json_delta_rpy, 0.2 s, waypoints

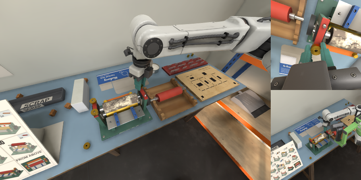R 771 15 161, 0 0 -100, -44 90 0, 24. Base. Head -25 50. Camera 512 162 477, 58 -27 -76, -43 -91 0

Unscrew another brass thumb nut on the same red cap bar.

{"arm": {"position": {"x": -0.8, "y": 0.1, "z": 0.4}, "rotation": {"roll": 0.0, "pitch": 0.0, "yaw": 22.0}, "grip": 0.34}, "base": {"forward": 0.0, "left": 0.5, "turn_left": 0.0}}
